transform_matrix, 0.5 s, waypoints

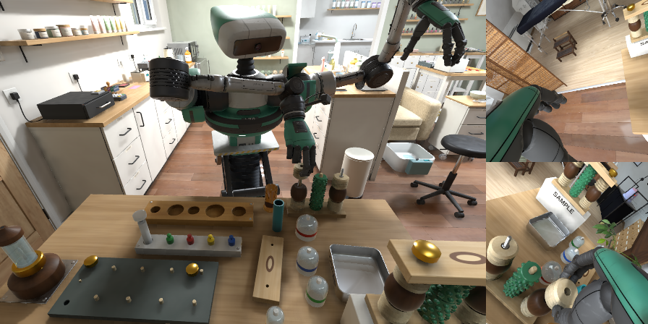R 406 97 164, 2 -1 -100, 100 -2 2, 36, tips 15 22 124, 24 72 126, 6 73 125, -10 43 56, -22 42 51. L 342 448 431, 0 0 -100, -95 -30 0, 96, tips 15 12 123, 21 -106 124, 4 -106 125, -13 -107 122, -28 -104 102. Base. Camera 949 -157 530, -85 13 -51, 17 99 -2
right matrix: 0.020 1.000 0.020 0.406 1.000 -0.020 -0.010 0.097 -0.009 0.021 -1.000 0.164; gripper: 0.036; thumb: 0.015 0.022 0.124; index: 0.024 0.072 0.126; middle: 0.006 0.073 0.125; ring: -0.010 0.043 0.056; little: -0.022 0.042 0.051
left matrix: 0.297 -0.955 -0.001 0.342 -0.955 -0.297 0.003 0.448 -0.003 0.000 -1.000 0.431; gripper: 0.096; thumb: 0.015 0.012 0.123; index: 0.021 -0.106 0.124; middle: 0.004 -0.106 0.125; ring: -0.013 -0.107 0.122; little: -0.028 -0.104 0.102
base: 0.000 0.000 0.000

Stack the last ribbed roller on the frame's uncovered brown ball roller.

right matrix: 0.019 1.000 0.006 0.406 1.000 -0.019 -0.002 0.097 -0.002 0.006 -1.000 0.138; gripper: 0.021; thumb: 0.017 0.047 0.118; index: 0.022 0.058 0.123; middle: 0.006 0.060 0.121; little: -0.021 0.041 0.052
left matrix: 0.297 -0.955 -0.002 0.342 -0.955 -0.297 0.006 0.447 -0.006 0.000 -1.000 0.431
base: 0.000 0.000 0.001
